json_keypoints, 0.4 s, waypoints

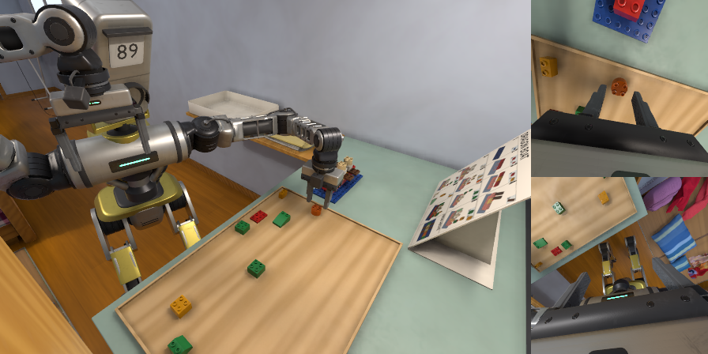R 271 -45 319, 0 0 -100, 0 -100 0, 110. L 367 441 56, 0 0 -100, 94 35 0, 46. Base. Camera 793 -50 563, -69 47 -56, 56 83 1
{"right": {"points": [270.6, -44.8, 439.1, 270.6, 20.2, 319.1, 270.6, -109.8, 319.1]}, "left": {"points": [367.0, 440.7, 175.9, 397.8, 452.2, 55.9, 336.1, 429.0, 55.9]}, "base": [0.0, 0.0, 0.000]}

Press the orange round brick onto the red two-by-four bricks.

{"right": {"points": [271.4, -44.7, 438.7, 271.4, 20.3, 318.7, 271.5, -109.7, 318.7]}, "left": {"points": [367.6, 440.1, 148.9, 397.9, 451.3, 28.7, 336.0, 428.6, 29.1]}, "base": [-0.2, -0.1, 0.000]}
